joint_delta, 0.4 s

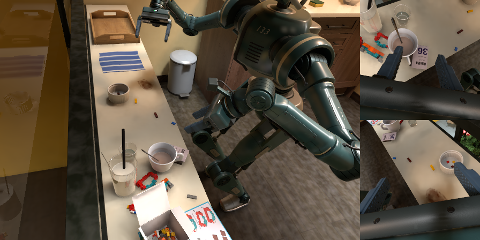R joints 31 52 -5 117 -82 81 -25, 444 -207 231, 34 75 -56, 91 -41 -1, 110. L joints 12 70 6 127 -93 73 -2, 429 286 199, 52 -44 -73, -63 -78 1, 56. Torso joints 291. Camera 665 751 666, -29 -69 -67, -95 29 10

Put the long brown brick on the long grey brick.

R499500501500501500499500 L771327176581241675849499
